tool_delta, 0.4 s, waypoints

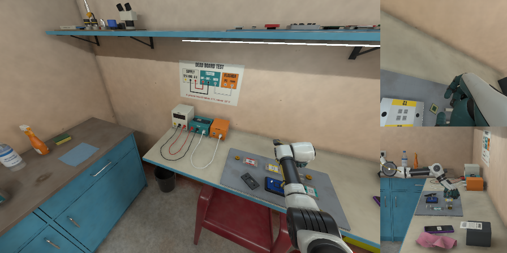R 523 613 507, 0 100 0, 74 0 67, 17, tips 17 24 106, 17 68 108, 6 44 74, -10 40 66, -21 39 60. Base. Camera 653, 0 57 82, 100 0 0

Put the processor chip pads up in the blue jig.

R500500504499500500498t500502500i500497499m500500500r500499500l500500500 B500500500
